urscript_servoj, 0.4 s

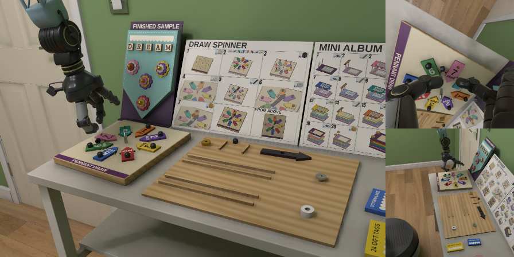R joints -20 71 -12 99 21 6 -19, 707 86 76, 14 -12 -98, 96 27 11, 25, tips 0 -25 158, 30 122 159, 0 23 160, -30 124 157. Torso joints 817. Camera -135 -589 495, 84 36 -40, 36 -93 -8
servoj([-0.3566, 1.2317, -0.2023, 1.7203, 0.3701, 0.0990, -0.3338])
rq_move(213)
set_thumb([0.000, -0.025, 0.158])
set_index([0.030, 0.122, 0.159])
set_middle([0.000, 0.023, 0.160])
set_ring([-0.030, 0.124, 0.157])
set_torso([0.817])

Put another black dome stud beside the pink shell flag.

servoj([-0.5352, 1.2912, -0.3855, 1.6693, 0.6094, 0.2425, -0.0854])
rq_move(212)
set_index([0.030, 0.126, 0.156])
set_middle([0.000, 0.023, 0.159])
set_ring([-0.030, 0.125, 0.157])
